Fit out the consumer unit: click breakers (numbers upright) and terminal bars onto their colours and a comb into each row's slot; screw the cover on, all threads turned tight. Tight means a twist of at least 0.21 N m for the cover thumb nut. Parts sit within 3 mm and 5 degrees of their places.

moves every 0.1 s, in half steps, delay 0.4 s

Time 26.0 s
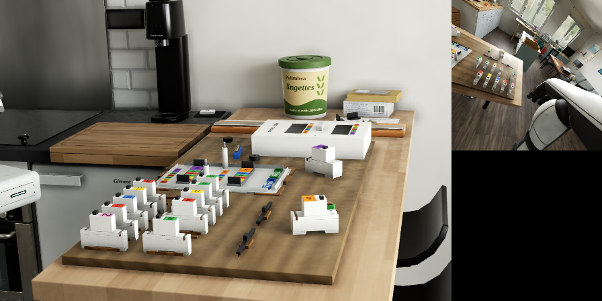C514 R373559606500600499581500442136t521485675i530648677m506649678r482650673l460647646e318497721

hold
B503500505
B510502517
R501500499 B519503533
B528505548
B534507559
B537508565
B537508566
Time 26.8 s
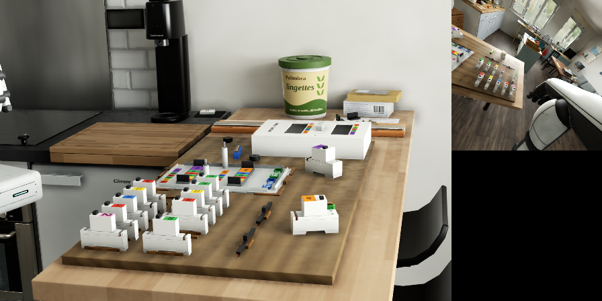C514 R378559607501600499583499445136t521484675i530648677m506649678r482650673l460647646e319497720

B536507564
B532506556
B525505544
B516503530
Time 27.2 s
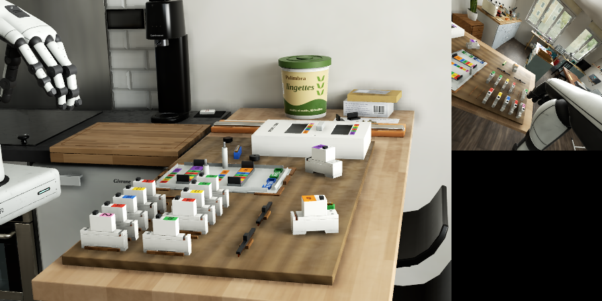C514 R410559615500600499592499461136t521484675i530648677m506649678r482650673l460647646e329497716

B506501513
hold
hold
hold
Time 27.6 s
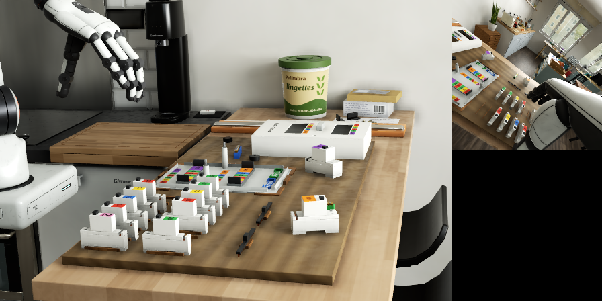C514 R435560626500600499597500476136t521484675i530648677m506649678r482650673l460647646e340497713

hold
hold
hold
R500496500
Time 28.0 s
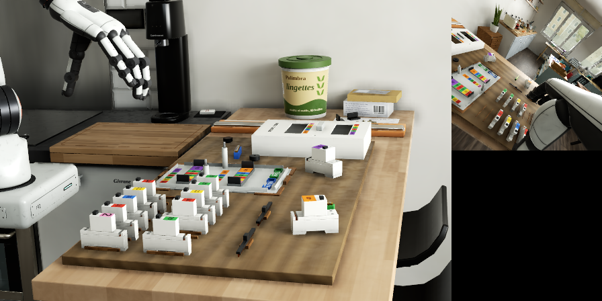C514 R436559627500600499597500477136t521484675i530648677m506649678r482650673l460647646e341497713

R500482500e500484500
R500466500e500466500
R500458500e500456500
R500462500e500458500
R499472499e500468500
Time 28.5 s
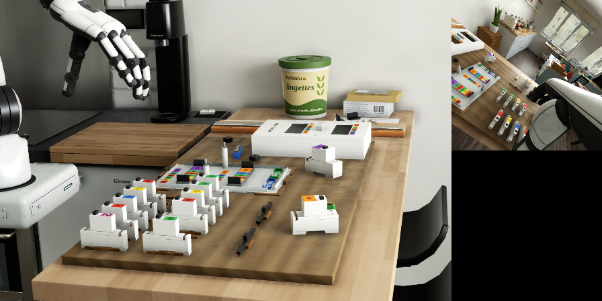C514 R436559627500600499597500477136t521484675i530648677m506649678r482650673l460647646e341496713

hold
R500498500
hold
hold
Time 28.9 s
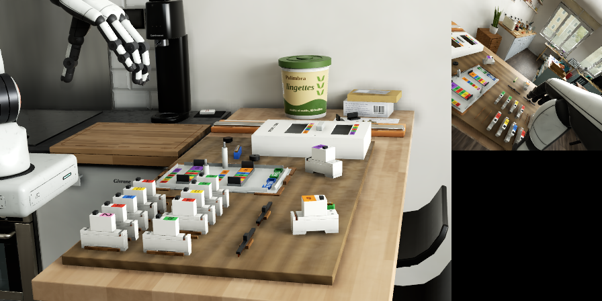C514 R436551627500600499597499477136t521484675i530648677m506649678r482650673l460647646e341488713

hold
hold
Ri498500500m500488500r500497501
Ri496500500m500457491r500465500l501486506
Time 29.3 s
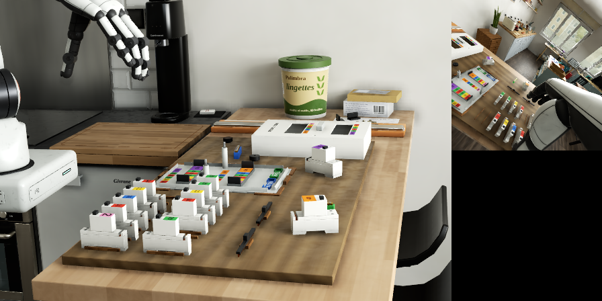C514 R436549627500600499597500477136t521484675i530648677m506649678r482650673l460647646e342487713

Ri493500499m501425462r501423476l505444506
Ri494500499m503430441r503417439l510413476
Rm505460440r504447424l508428440
Rm503488471l505465438
Ri499500500m500497487l501497462
Rm500499495r500501495l501501491
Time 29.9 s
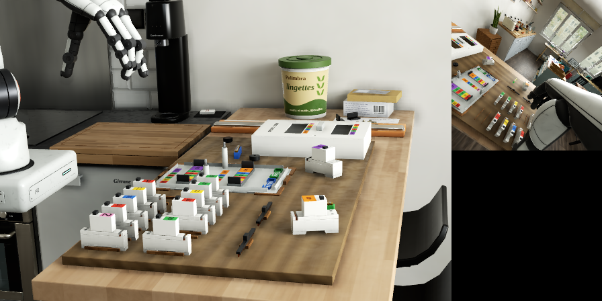C514 R436549627500600499597500477111t521485675i524648677m503586655r482589662l463609655e341487713

Rt500501500i500493502l501501495
R511488506500498500500t500507501i500485502r500500499
R525476515500494500500t500512501i500482501
R554496532500486500500t500516501i500487500
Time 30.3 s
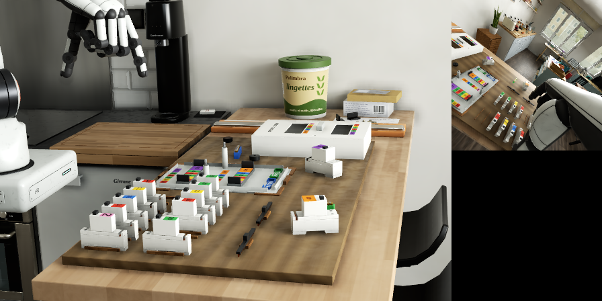C514 R436549627500600499597499477100t521484675i522648676m509562611r486557596l469554590e341487713

R583530546500480500500t500513500i500489500
R599548556500476500500t500513500i500487500
R599550556501476499500t500513500i500487500
R598550557500476497500t500513500i500488500
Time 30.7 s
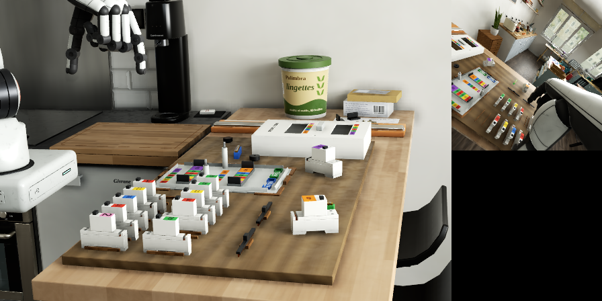C514 R439547629500600499598500479085t522491676i522633678m509562606r486557594l470555585e341486711

R596550558500476497500t500511500i500488500
R598550560502476496500t500510500i500488500
R598550557502476496500t500510500i500489500
R598552557502476496500t500510500i500496500
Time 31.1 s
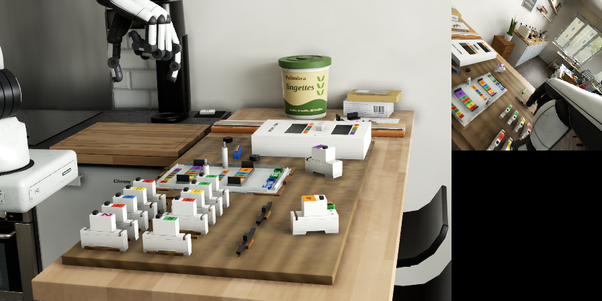C514 R459555640499600499600501496060t522509677i522618678m509562606r486557594l470555585e346484700

R599552558502476496500t500510500i500497500
R598550557500476494500t500506499i500492499m500500499r500500499l500500499
R597548555500476494500t500499500i499500500m500501500r500501500l500501500
R597550555502476496500t500502500i499500500
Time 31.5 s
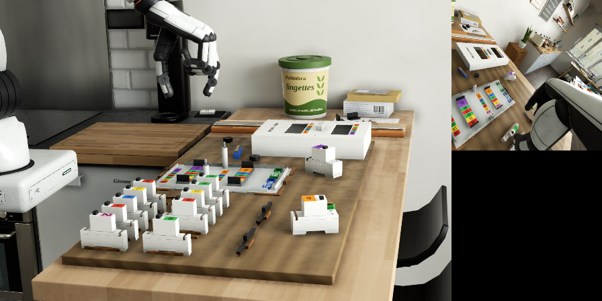C514 R480566652498600499599502514039t522522677i522603678m509561606r486557594l470555585e360483690

R598550557502476496500t501516497i502487497m500500498r500500498l500500498
R595550557502476496500t500501500i500499500m499500500r500500501l500499500
R595550557502476496500t500503500i500497500m499500500r500499500
R597550555502478496500t499493502i498508502m500500502r500500502l501500501
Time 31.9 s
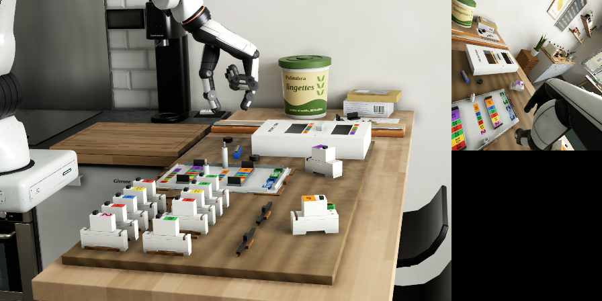C514 R505578666499600498594502535030t522530676i522599678m509562605r486557593l470556585e386488683

R597548555502478496500
R592548554502476496500
R591546552502478496500
R579540545502482496500i500501500
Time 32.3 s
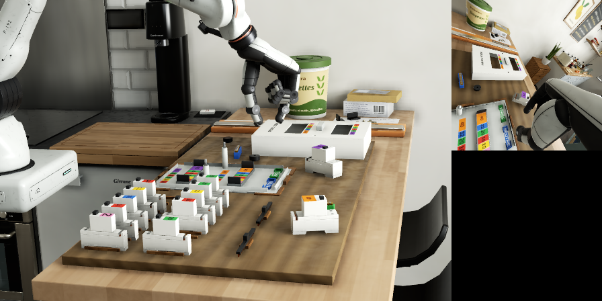C514 R524588677499600498587502550022t522535676i522596677m508562605r486557593l469555584e403496681

R561532534502486496500
R534518520502490496500
hold
R500496497
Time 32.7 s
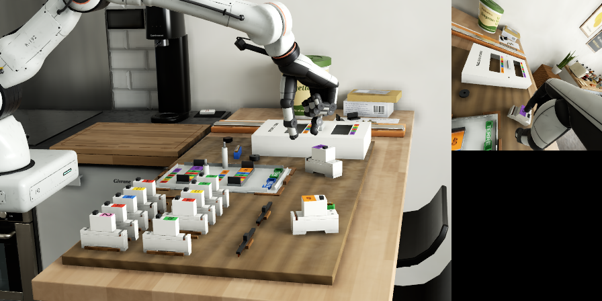C514 R545599689499600498577502564026t521533677i521599678m509562606r486557594l470555585e424515681

R497496497503502497500
hold
hold
hold
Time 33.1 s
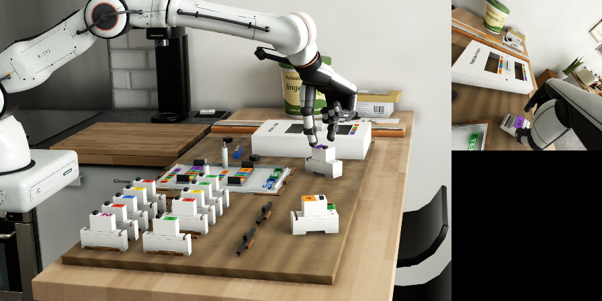C514 R554603694500600498571502570027t521533677i522600678m509562606r486557594l470555585e433527682

hold
hold
R496496498
hold
hold
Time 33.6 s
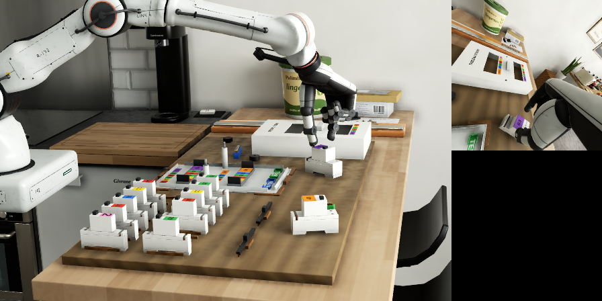C514 R554603694501600499572500569027t521533677i522600678m509562606r486557594l470555585e432526682

hold
R500516492
R505534485501500499500
R503542486
R500534494
R497518500
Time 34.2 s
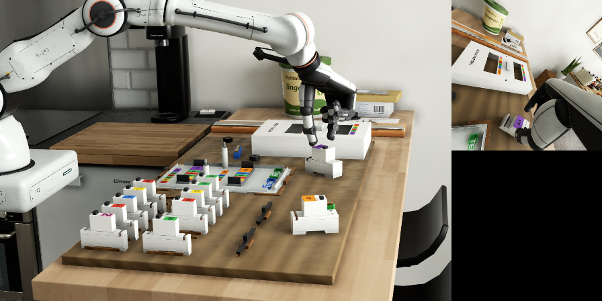C514 R554603694501600499572500569027t521533677i522600678m509562606r486557594l470555585e432526682

R496506501
hold
Rt500504500i500496500
Rt500506500i500494500
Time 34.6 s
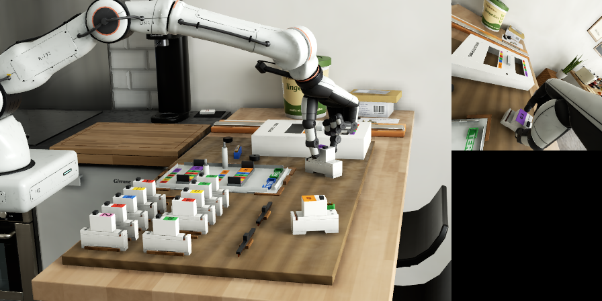C514 R556611691501600500572499569027t521533677i522600678m509562606r486557594l470555585e434529680

Rt500506500i500494500
Rt500505500i500494500
Rt500499500i500494500
Ri500494500
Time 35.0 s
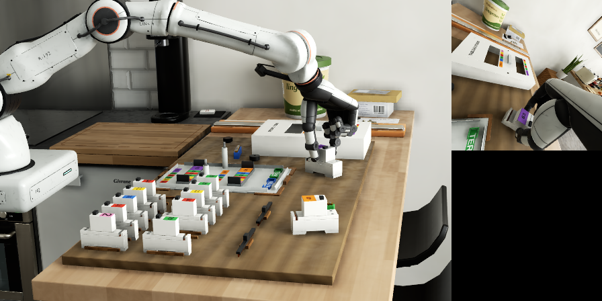C514 R555612692501600500572499569024t521535677i522598678m509562606r486557594l470555585e434529680

Rt500506498i500494498m500500499r500500499
Rt501516496i501488496m500500496r500500496l500501497
Rt502525494i503482494m500499495l501500496
Rt502525493i503480493m500500495r500500496l501501496
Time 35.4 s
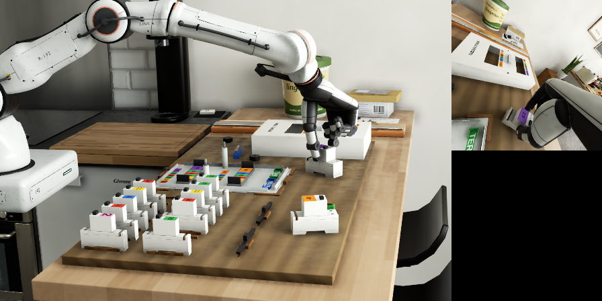C514 R555612692501600500572499569018t521538677i522593679m509561606r486557594l470555585e434529680

Ri503479493m500500495r500500496l501501496
Rm500500495r500500496
Rt502523494m500500496r500500496l500501497
Rm500500496r500501496l500501497
